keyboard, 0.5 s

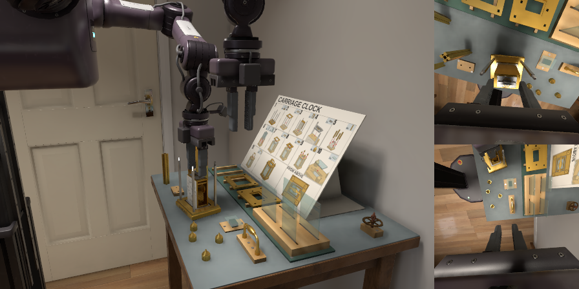R 45 128 576, 0 100 1, 95 0 32, 20. L -55 289 764, 0 100 0, 52 0 -85, 51. Base. Camera 411, 0 28 96, 100 0 0

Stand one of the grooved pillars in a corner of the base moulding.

L> a11 r53 w51 q14
